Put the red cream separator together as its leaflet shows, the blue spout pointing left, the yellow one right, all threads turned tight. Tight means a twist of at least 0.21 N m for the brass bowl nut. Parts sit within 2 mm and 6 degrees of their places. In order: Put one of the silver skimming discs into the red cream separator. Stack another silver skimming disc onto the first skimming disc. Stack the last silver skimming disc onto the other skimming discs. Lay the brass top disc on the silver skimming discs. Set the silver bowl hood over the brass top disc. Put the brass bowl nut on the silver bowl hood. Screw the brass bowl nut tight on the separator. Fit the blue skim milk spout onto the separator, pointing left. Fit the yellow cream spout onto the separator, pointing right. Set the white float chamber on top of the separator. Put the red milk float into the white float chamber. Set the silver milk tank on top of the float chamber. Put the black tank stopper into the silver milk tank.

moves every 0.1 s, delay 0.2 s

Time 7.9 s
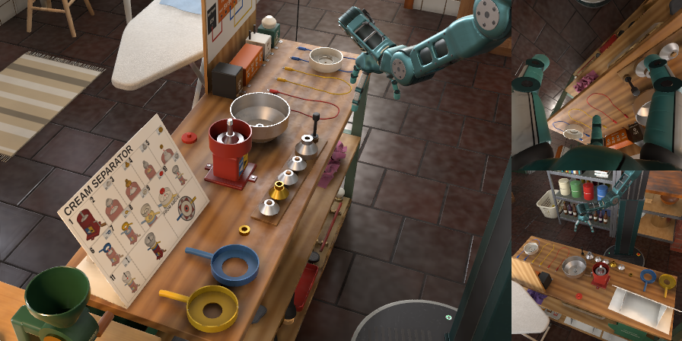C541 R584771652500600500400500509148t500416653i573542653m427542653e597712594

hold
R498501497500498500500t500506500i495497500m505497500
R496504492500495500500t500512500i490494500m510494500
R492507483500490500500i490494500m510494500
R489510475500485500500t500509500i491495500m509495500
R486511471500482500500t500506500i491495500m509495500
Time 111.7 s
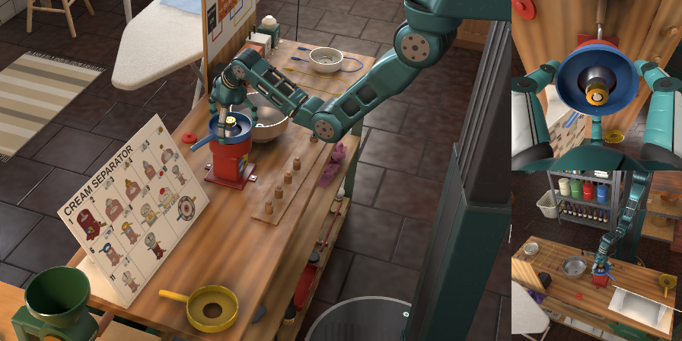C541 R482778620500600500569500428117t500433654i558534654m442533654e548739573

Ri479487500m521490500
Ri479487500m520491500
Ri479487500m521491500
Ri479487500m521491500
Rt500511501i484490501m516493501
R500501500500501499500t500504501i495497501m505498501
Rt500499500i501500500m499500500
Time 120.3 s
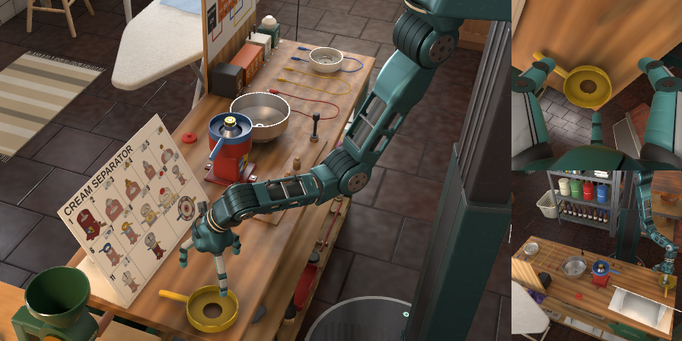C541 R476800503501600501598499481134t500424653i565538653m435537653e551743530

R499513486499496500500
R499508495499498501500
R499504498
R500502500500499500500
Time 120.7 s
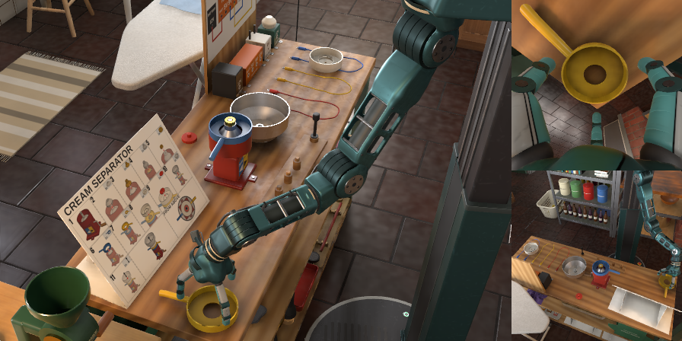C541 R475808491501600500600499493134t500424653i565538653m435537653e548739524

hold
hold
hold
hold
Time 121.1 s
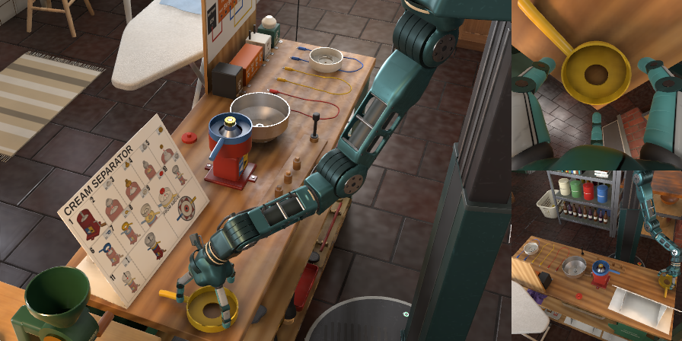C541 R475810491500600500600500495134t500424653i565538653m435537653e547739524

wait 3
R499507501
R499514501
R500515500
R500513500
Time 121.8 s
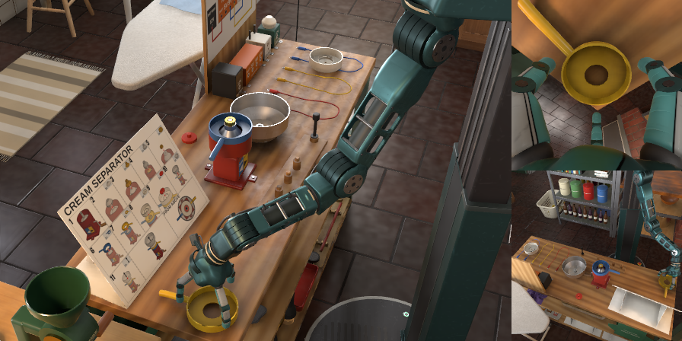C541 R475811491501600500600499495134t500424653i565538653m435537653e547739524

R500509500
R500505500
hold
hold
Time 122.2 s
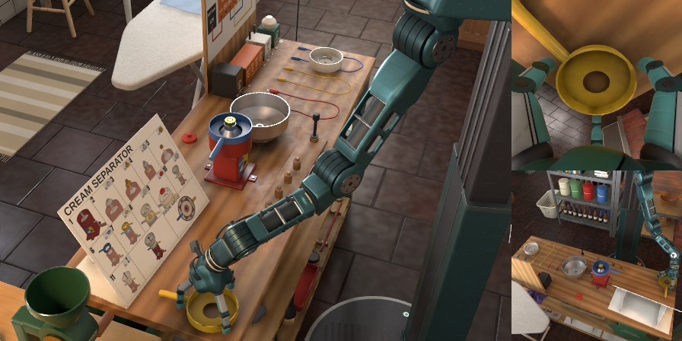C541 R475816491501600500600499495134t500424653i565538653m435537653e546738523

hold
Rt500507500i497498500m504498500
Ri492495500m509495500
Ri491495500
Ri498499500m503498500
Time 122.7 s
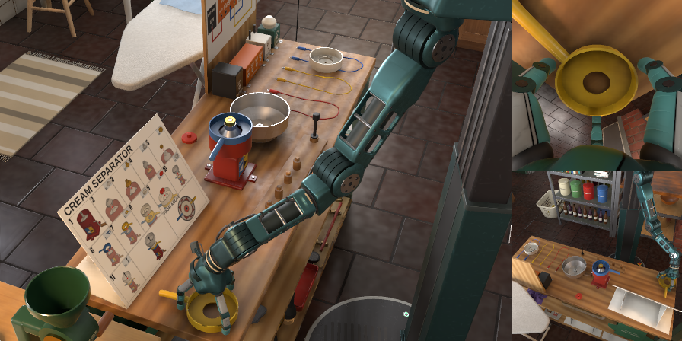C541 R475817491500600500600500495129t500428653i564537653m437536653e545738522

Rt500497500
Rt500504501i493496501m509495501
Rt500512502i482490501m518489501
Rt500518501i476486500m524486500
hold
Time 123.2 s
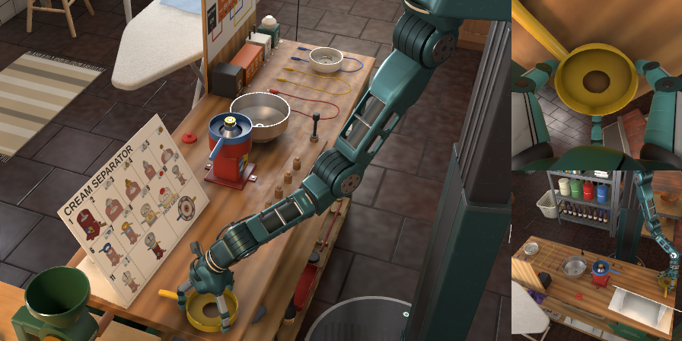C541 R475817491500600500600500495120t500430653i559534653m442533653e545738522

hold
Rt500515501i477487500
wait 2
R500490501500503500500
R500478504500506500500
R500464511500510500500
R501456521500514500500
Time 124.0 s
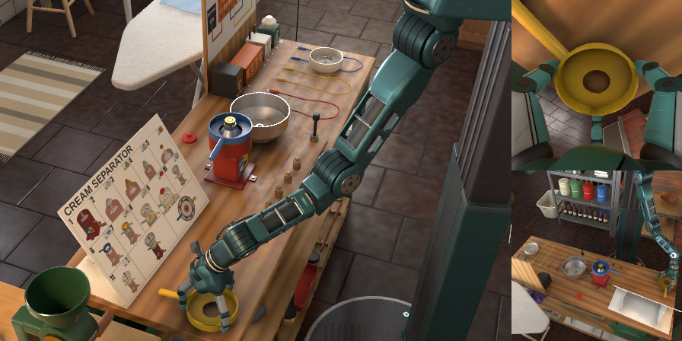C541 R475815491501600500600499493117t500432653i558534653m444533653e546738523

R502454530500517500500
R502458539501518500500
R502464545501517500500
R502468548501517499500
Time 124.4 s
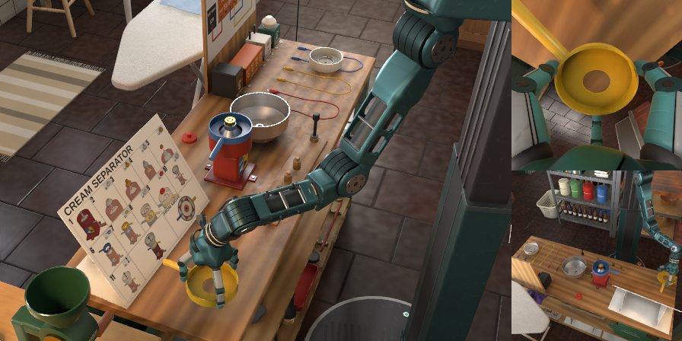C541 R475799499500600499597500475117t500432653i558534653m444533653e550741527

R503471550501517499500
R502473552501518499500
R502476554501518500500
R502478554500517500500
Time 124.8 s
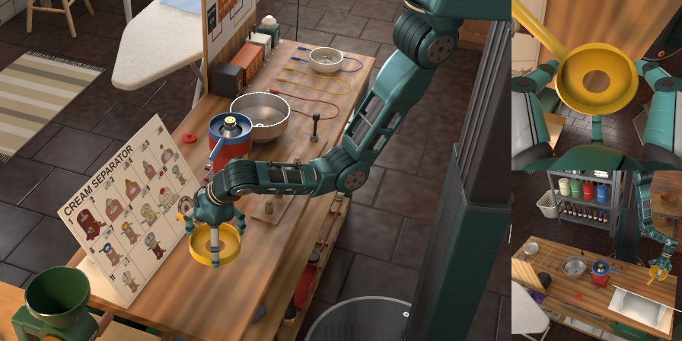C541 R476785518500600500588500452117t500432653i558534653m444533653e551743533

R503480554500517499500
R503481554501517499500
R502482555501517500500
R502483555501517500500
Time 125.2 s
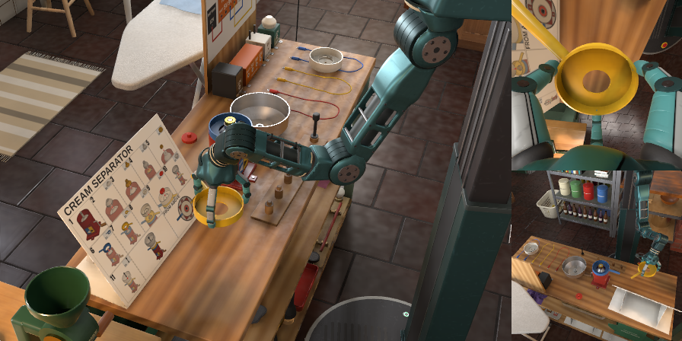C541 R478775540500600499573499431117t500432653i558534653m444533653e550744540

R503484555501517500500
R503484555501517500500
R503485555501517500500
R503485555501517499500
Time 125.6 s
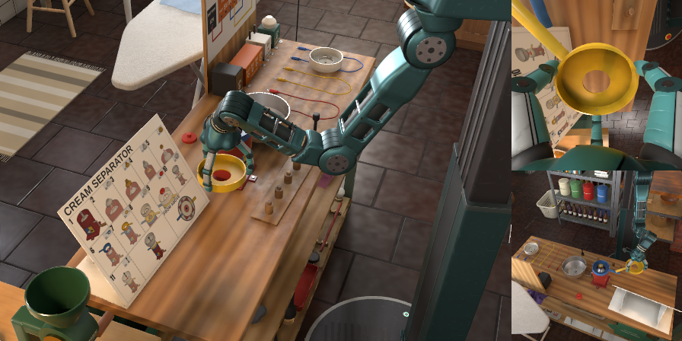C541 R479768563500600499553500416117t500432653i558534653m444533653e546742548

R503487555501517499500
R503487555501517500500
R503489556501517500500
R503491556500517500500
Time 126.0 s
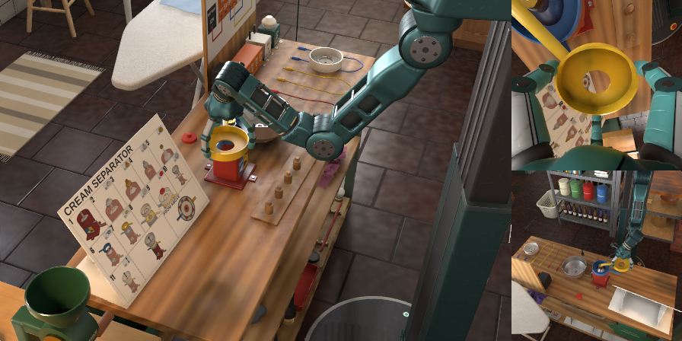C541 R480763586500600500531499405117t500432653i558534653m444533653e541738557

R502496554500516500500m523488499
R502501549501515500500m523488499
R502506534501511500500m523489499
R501508518501507500500t500515501i477487500m522489500
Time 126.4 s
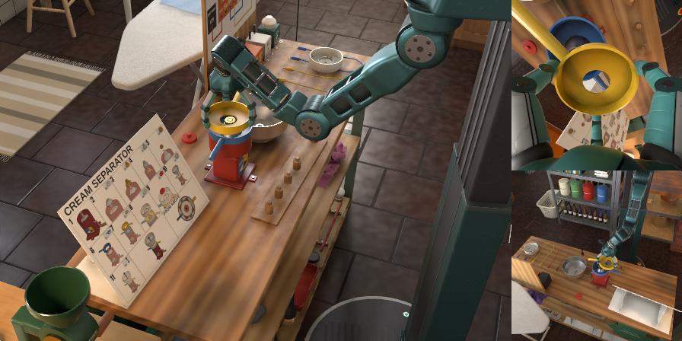C541 R482759609500600499507499400117t500432653i558534653m444533653e536732569

R500507506i477487500m522489500
R500504501501502501500t500514501i477487500m522489500
Ri477487500m522489500
R501501500i477487500m522489500
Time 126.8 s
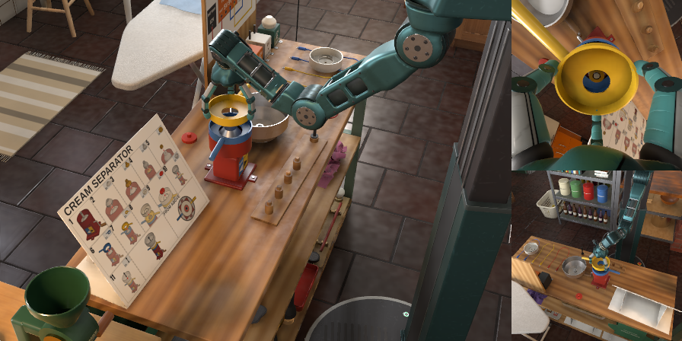C541 R482762620501600499495499400117t500432653i558534653m444533653e535730574

Ri477487500m522489500
Ri477487500m522489500
Ri477487500m522489500
Ri477487500m522489500
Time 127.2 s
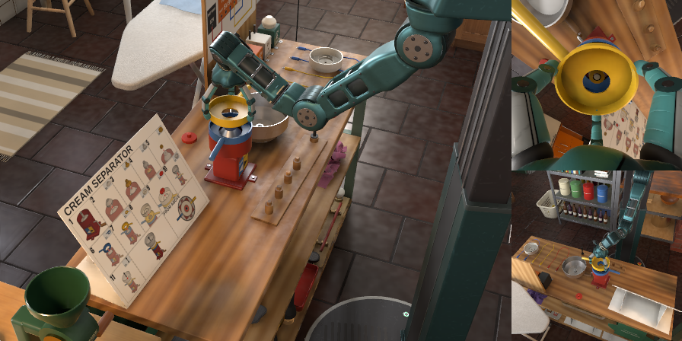C541 R482763620500600500494500400117t500431653i558534653m444533653e536730574

Ri477487500m522489500
Ri477487500m522489500
Rm522489500
Rm522490500
Rm522490500
Rm522490500
Rm522490500
Rm522490500
R500504499m522490500
R500511499m522490500
R500518498m522490500
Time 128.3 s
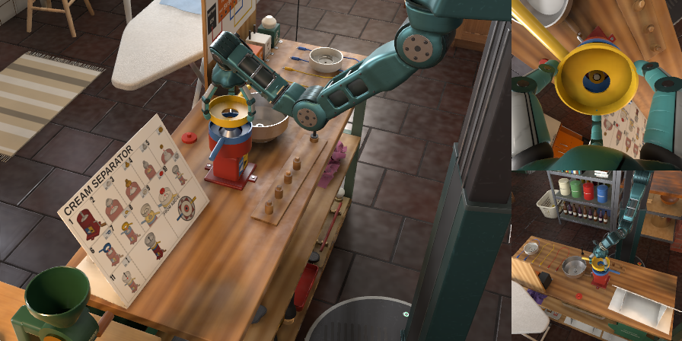C541 R482763620500600500494500400117t500431653i558534653m444533653e536730574

R500520499m522490500
R500516500m522490500
R500510500501499500500m522490500
R501506500m522490500
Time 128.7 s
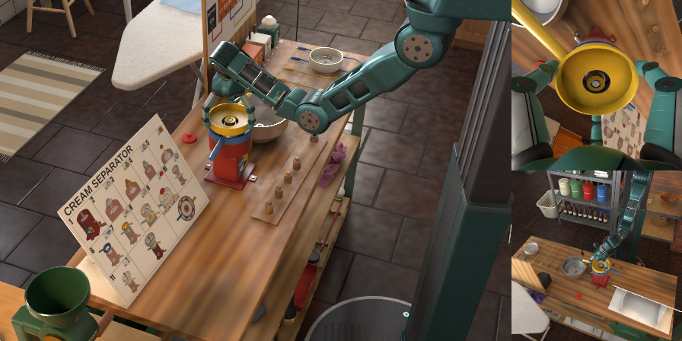C541 R482771619500600500494500400117t500431653i558534653m444533653e537732573

R500502500500500500500m522490500
Rm522490500
R500501500m522490500
Rm522490500
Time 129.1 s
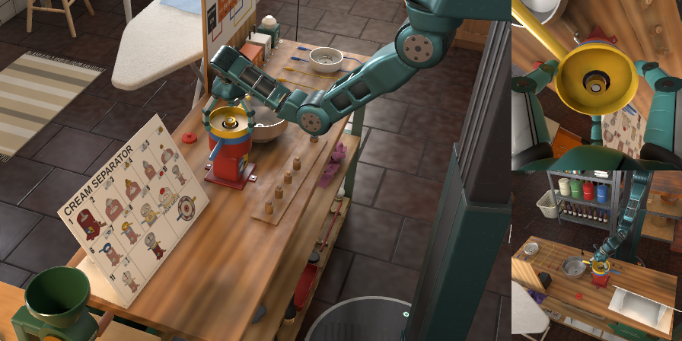C541 R482773619500600500495500400117t500431653i558534653m444533653e538733572

Rm522490500
Rm522490500
Rt500507501i488494501m511495501
Rt500501500i500500501m500500501
Rt500499500i501500500m499500500
Rt500498500i501501500m499501500
Rt500498500i501501500m499501500
Rt500498500i502501500m498501500
Rt500497500i503502500m497502500
Ri502501500m497502500
Rm497502500
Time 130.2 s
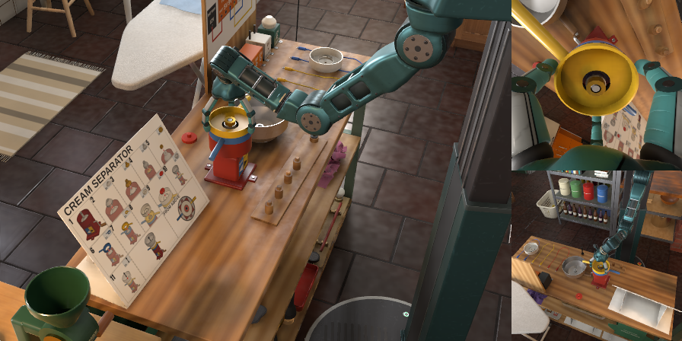C541 R482773619500600500495500400125t500427653i562536653m440535653e538733572

Rt500500499m498501499
hold
Ri501500499
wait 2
R501491499500499500500
R503481497500496500500m499500500
R514477488500490500500
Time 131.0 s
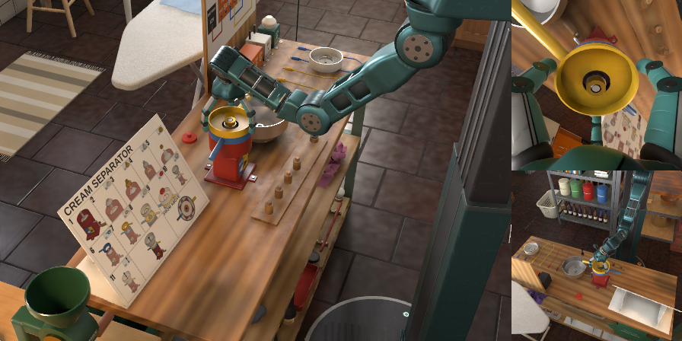C541 R482773619500600500495500400129t500426652i563537652m437536652e538733572

R526479478500485500500
R535486470500482500500
R539494466500481499500
R541501466499481499500
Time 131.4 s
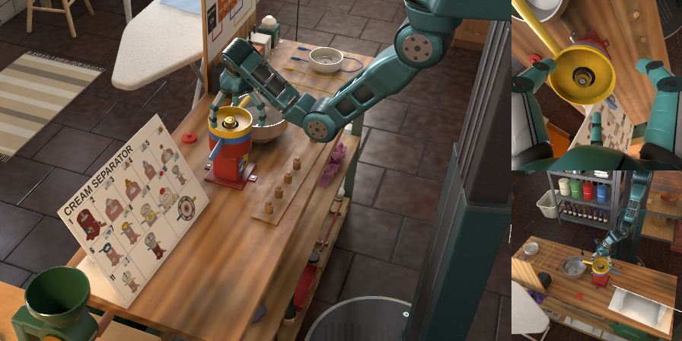C541 R489764613499600500511501401130t500426652i563537652m437537652e542736570

R540505466499481499500
R539510467499480499500
R537516469500481499500t500498500i502501500m498501500
R530524474500482500500
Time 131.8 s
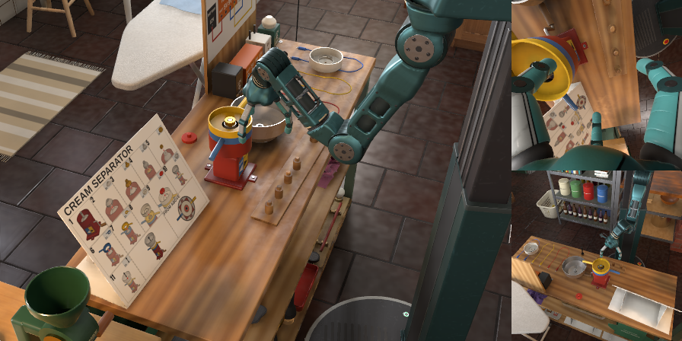C541 R506764599500600501537501407130t500426652i563537652m437537652e557746561

R522529480499484500500
R513525489499489499500
R505517496499493500500
R501510499500496500500
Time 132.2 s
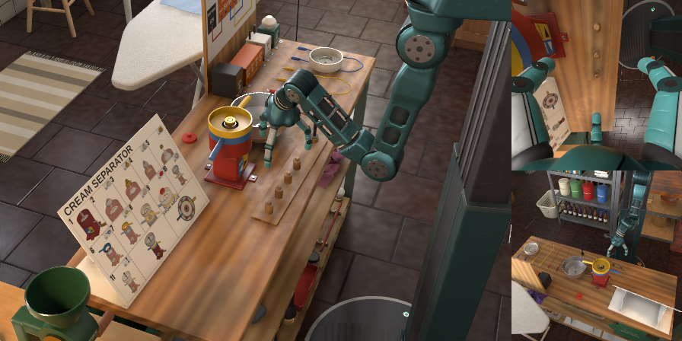C541 R517774589500600500559500419134t500424652i565538652m435538652e577751552

R500506500
hold
hold
hold
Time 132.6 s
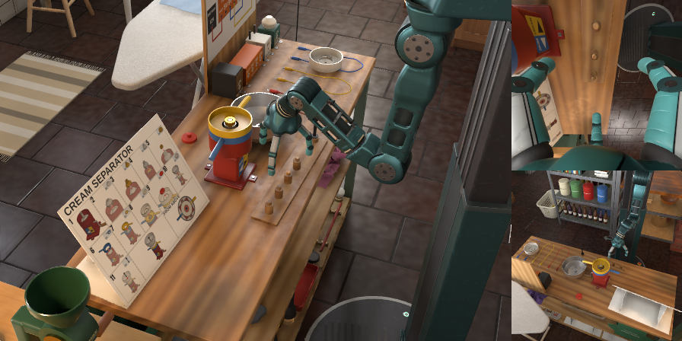C541 R518778588500600500563500422134t500424652i565538652m435538652e581752550

hold
B500500499
B500500496
B500500491
B500500485
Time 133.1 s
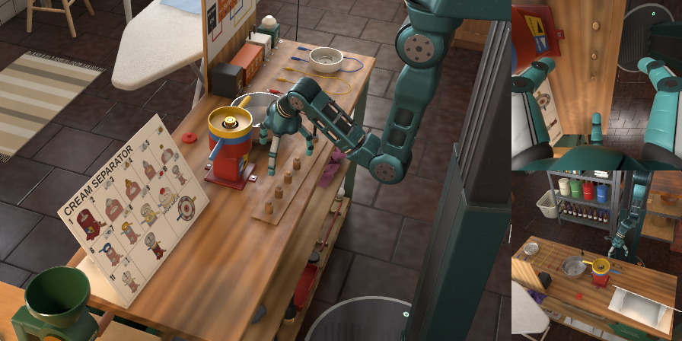C541 R518778588500600500563500422134t500424652i565538652m435538652e581752550

B500500479
R500500501 B500500473
B500500466
B500500460
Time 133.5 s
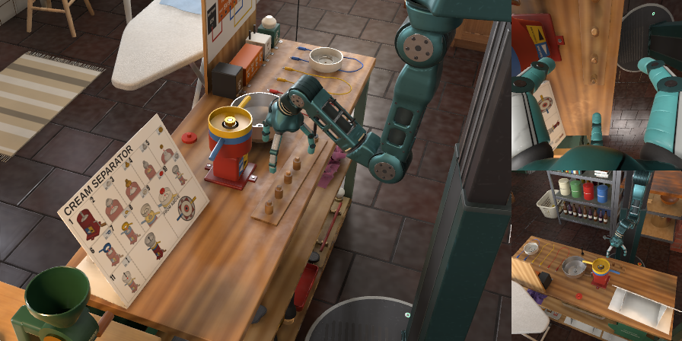C541 R520778591500600500560500420134t500424652i565538652m435538652e581752551

B500500455
B500500450
B500500445
B500500440
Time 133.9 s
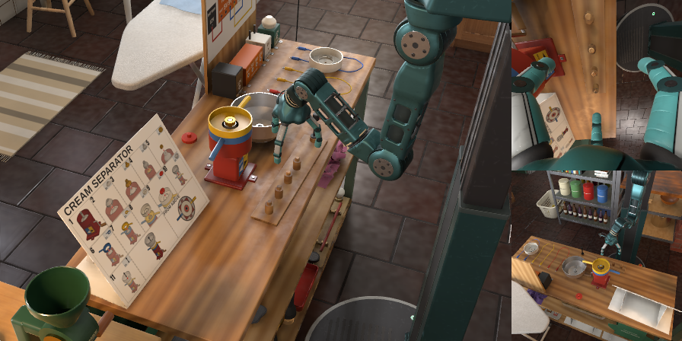C541 R525778601500600500550500414134t500424652i565538652m435538652e582752553

B500500436
R501500500 B500500431
B500500427
B500500423
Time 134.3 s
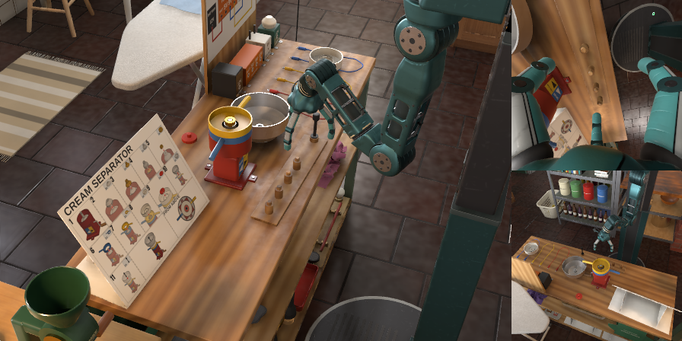C541 R536778614500600500535500406134t500424652i565538652m435538652e584752557

B500500421
B500500418
B500500416
B500500413
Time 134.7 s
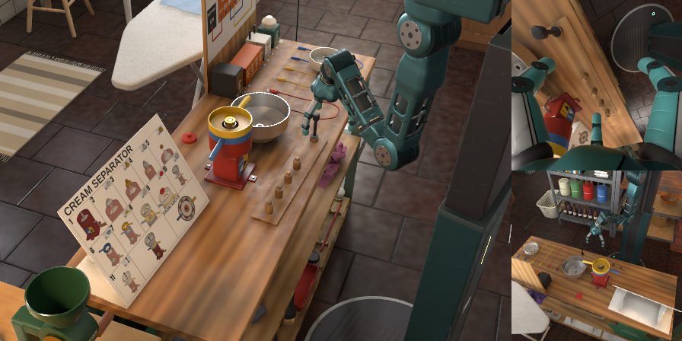C541 R553778628500600500514500401134t500424652i565538652m435538652e587752562

B500500412
B500500411
B500500411
B500500410
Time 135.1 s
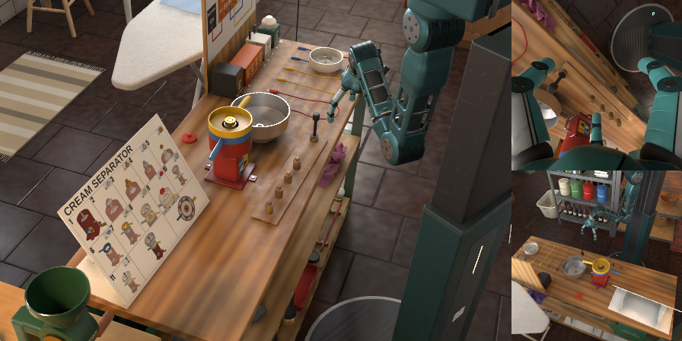C541 R575778638500600500489500401134t500424652i565538652m435538652e592752566

R501500500 B500500410
B500500411
R500500500 B500500413
B500500415
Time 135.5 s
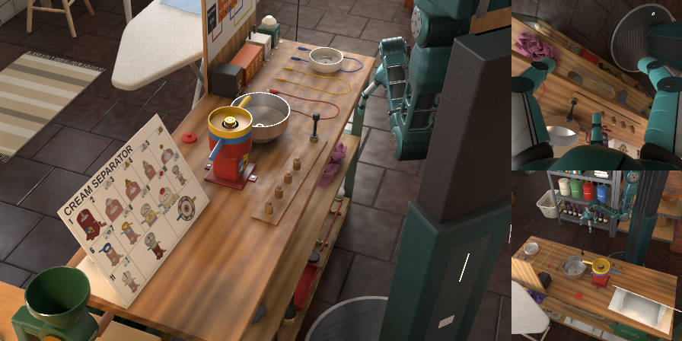C541 R600778643500600500464500407134t500424652i565538652m435538652e598752569

B500500417
B500500419
B500500423
B500500426
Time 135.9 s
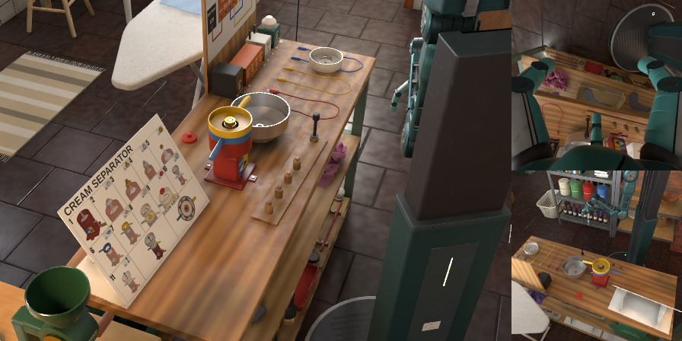C541 R625778642500600500442500419134t500424652i565538652m435538652e604752570

B500500430
B500500434
B500500438
B500500443
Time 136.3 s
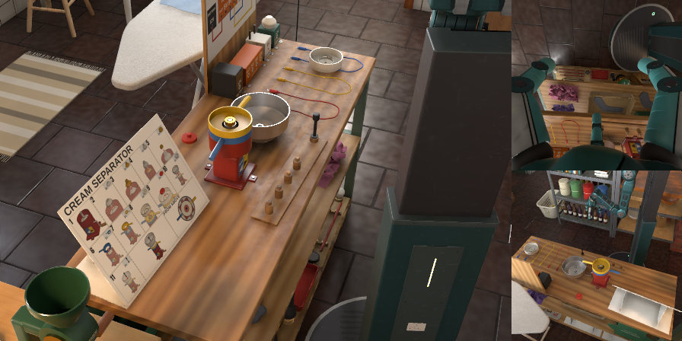C541 R645778635500600500425500433134t500424652i565538652m435538652e610752570

B500500448
B500500453
B500500459
R499500501 B500500465
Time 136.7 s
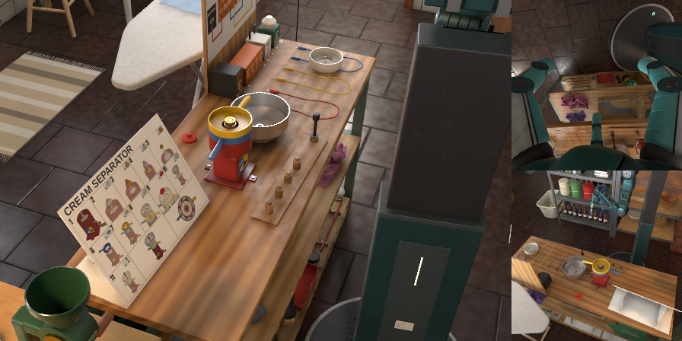C541 R660778627500600500415500447134t500424652i565538652m435538652e614752569

B500500470
B500500476
B500500483
B500500489
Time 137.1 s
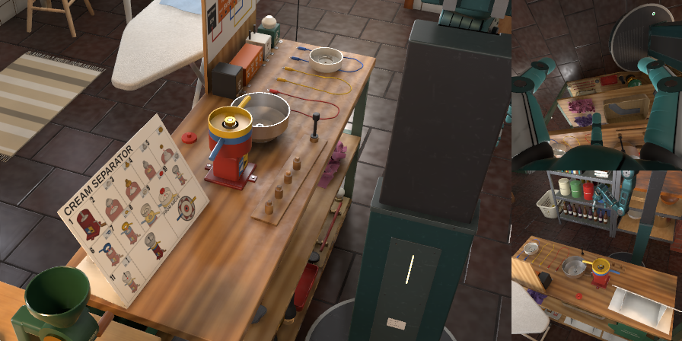C541 R668778621500600500410500456134t500424652i565538652m435538652e617752568

hold
B506500499
B518500501
B532500501
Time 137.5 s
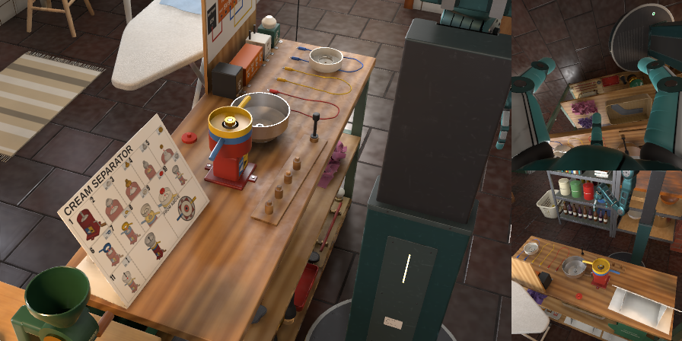C541 R671778619500600500408500460134t500424652i565538652m435538652e617752568

B545500500
B555500500
B561500500
B564500501
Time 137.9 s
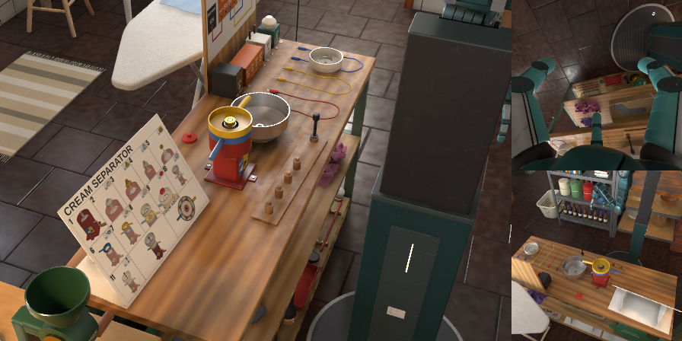C541 R675777629501600500408501460134t500424652i565538652m435538652e622752579

B563500501
B559500501
B552500500
B542500500
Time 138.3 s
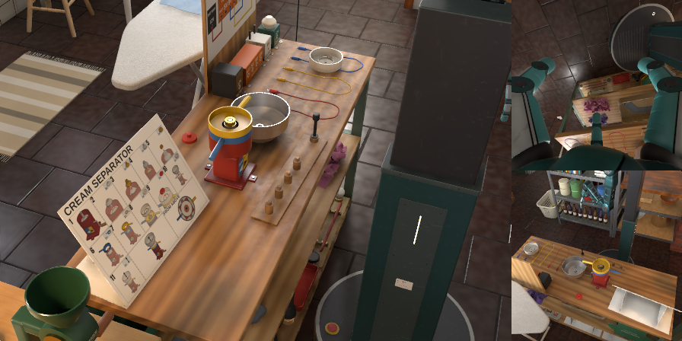C541 R685778655500600500409500460134t500424652i565538652m435538652e631752603

B530500500
B516500500
B505500503
B500500509
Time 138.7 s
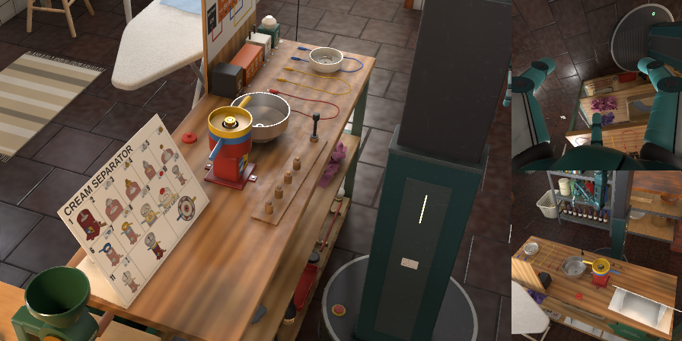C541 R692778672500600499409500460134t500424652i565538652m435538652e638752620

B501500519
B503500529
R500501503 B505500539
B506501547
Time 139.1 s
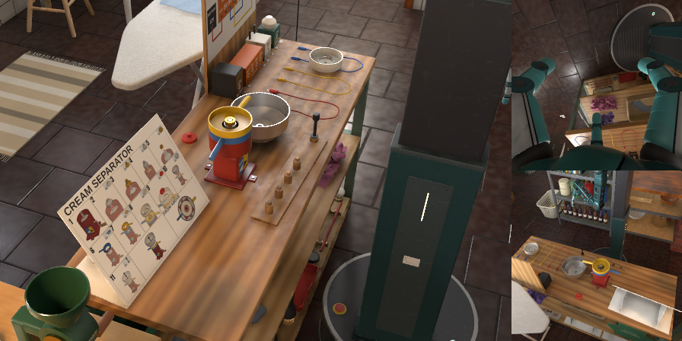C541 R690778674500600500410500457134t500424652i565538652m435538652e638752622

R499500501500499500500 B506501555
B507501561
B508501568
B508501573
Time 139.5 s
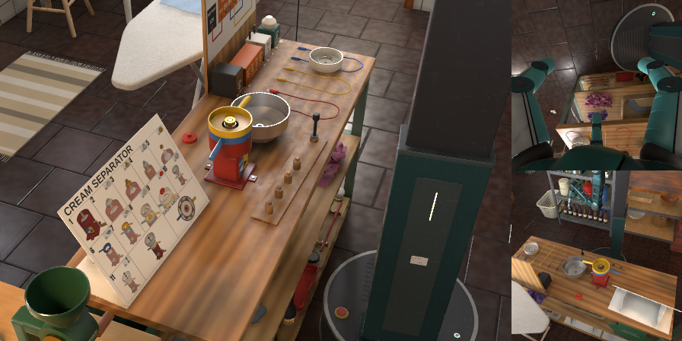C541 R680778685500600500416500445134t500424652i565538652m435538652e635752625

B508501578
R499500501 B509501581
B510501583
B510501584
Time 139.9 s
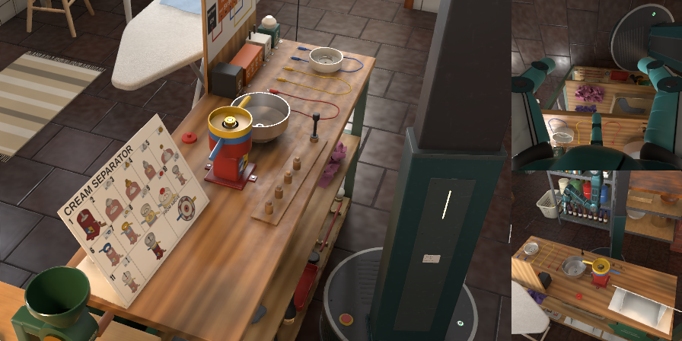C541 R662778697500600500430500429134t500424652i565538652m435538652e631752629

B510501584
B509501583
B509501581
B509501578
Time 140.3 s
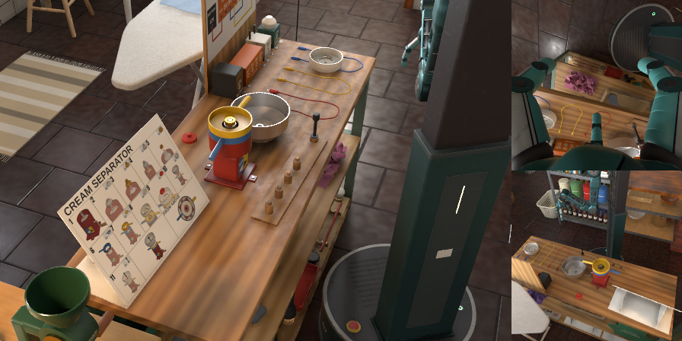C541 R638778706500600500449500414134t500424652i565538652m435538652e624752633

B508501574
B507501568
B507501561
R501500500 B506501554
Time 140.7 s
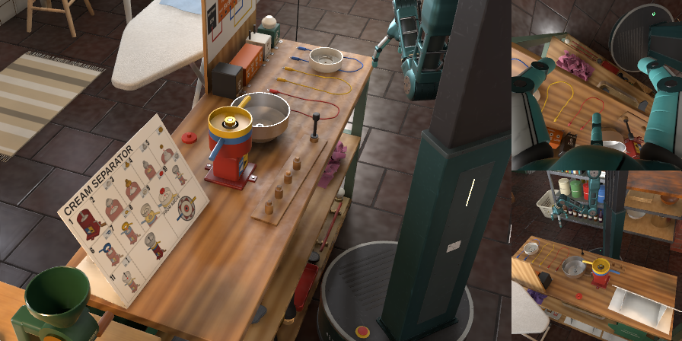C541 R614778709500600500470500405134t500424652i565538652m435538652e617752635

B505501546
B504501538
B503501529
B502501519
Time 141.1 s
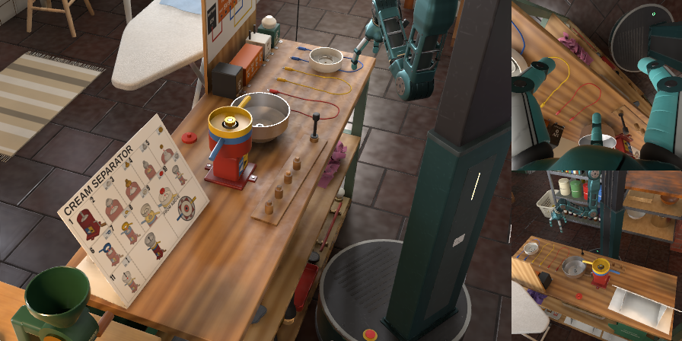C541 R597778708500600500486500401134t500424652i565538652m435538652e612752636

R501500500 B501501509
hold
R501500500
hold
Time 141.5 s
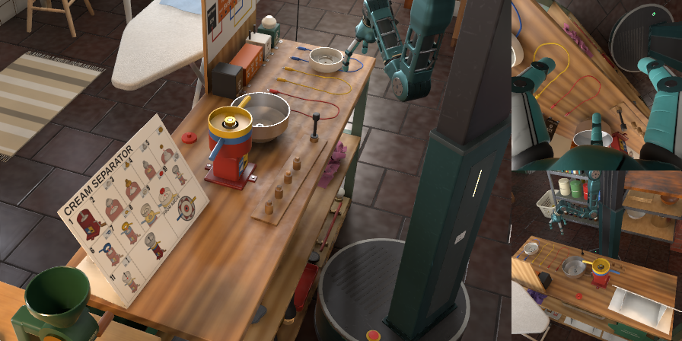C541 R591778707500600500492500400134t500424652i565538652m435538652e610752636

hold
hold
R497499509 B500500500
R493498519
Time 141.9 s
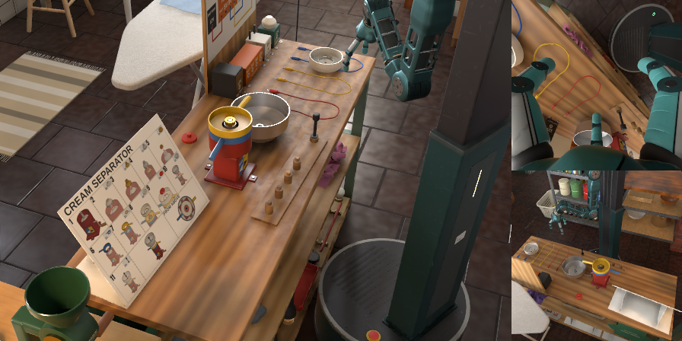C541 R591778707500600500492500400134t500424652i565538652m435538652e610752635

R489497533
R485498543
R483499549500499500500
R482499551
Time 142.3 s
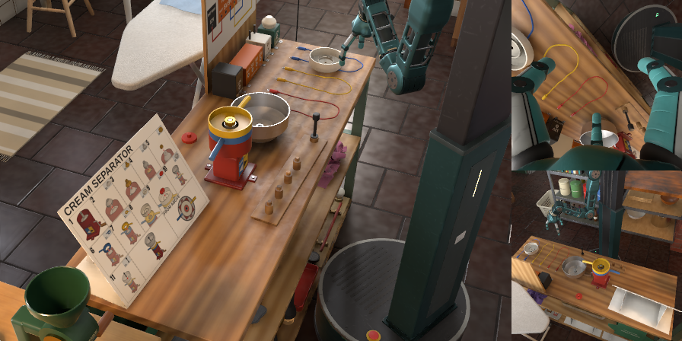C541 R588777717500600500492500400134t500424652i565538652m435538652e607751643

R483499550
R483499550
R483499550
R483500551
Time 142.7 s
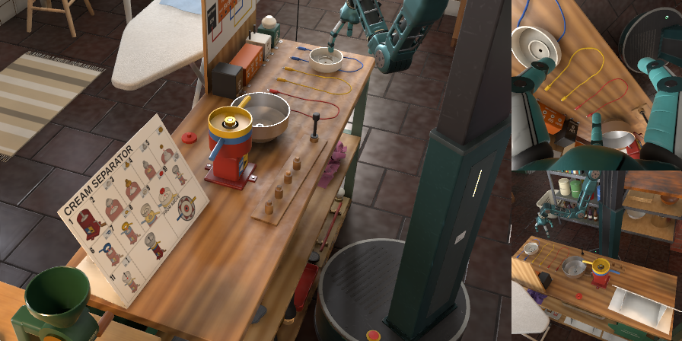C541 R581777738500600499493499400134t500424652i565538652m435538652e601745661

R482501551501499500500
R482501551
R484502547
R486504540
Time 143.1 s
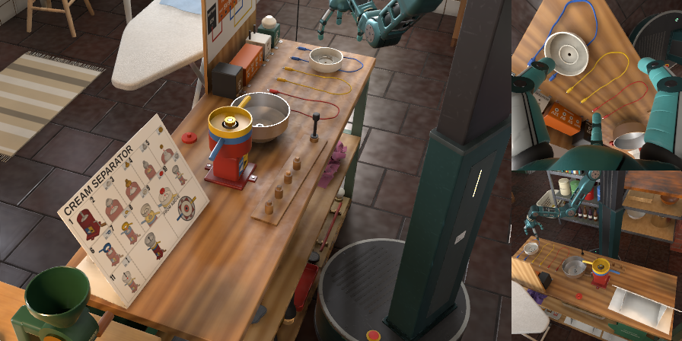C541 R574777759501600499494499400134t500424652i565538652m435538652e595735679

R490505528
R494504517
R497503508
R498502503
